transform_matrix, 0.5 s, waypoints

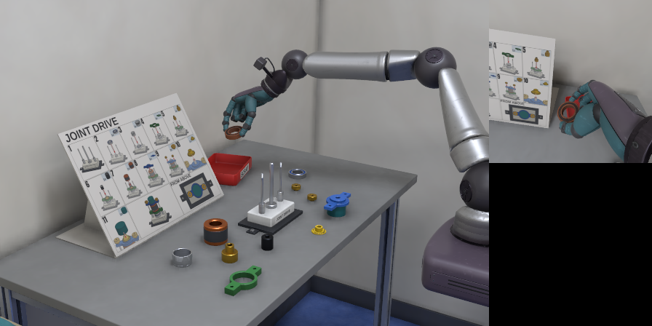R 740 -44 173, 9 48 -87, 98 -21 -1, 30, tips 15 17 125, 15 78 125, 6 45 63, -10 42 56, -22 42 51. Base. Camera -253 1469 749, 50 -79 -35, -84 -54 0
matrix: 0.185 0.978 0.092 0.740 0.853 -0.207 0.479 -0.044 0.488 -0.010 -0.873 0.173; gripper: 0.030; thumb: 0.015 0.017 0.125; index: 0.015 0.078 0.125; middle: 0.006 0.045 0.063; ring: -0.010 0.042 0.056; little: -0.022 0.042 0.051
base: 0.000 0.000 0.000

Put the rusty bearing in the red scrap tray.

matrix: 0.438 0.884 0.164 0.822 0.825 -0.468 0.318 -0.094 0.358 -0.004 -0.934 0.113; gripper: 0.015; thumb: 0.016 0.031 0.122; index: 0.016 0.064 0.123; ring: -0.011 0.042 0.056
